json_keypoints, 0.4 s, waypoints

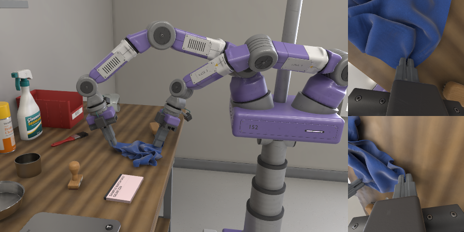R 217 -620 937, -7 34 -94, 18 -92 -34, 2. L 159 -464 918, 21 -35 -91, -86 -51 0, 3. Camera 1186 -284 1404, -93 -11 -34, -13 99 3
{"right": {"points": [224.8, -660.0, 1049.5, 214.7, -609.5, 940.6, 218.7, -629.7, 933.0]}, "left": {"points": [133.6, -421.4, 1027.3, 149.1, -469.7, 918.0, 168.6, -458.2, 918.0]}}

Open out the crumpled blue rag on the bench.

{"right": {"points": [226.0, -661.9, 1064.6, 221.7, -611.5, 955.3, 223.2, -630.2, 948.4]}, "left": {"points": [140.9, -419.2, 1045.6, 155.7, -469.4, 936.9, 177.5, -456.1, 936.7]}}
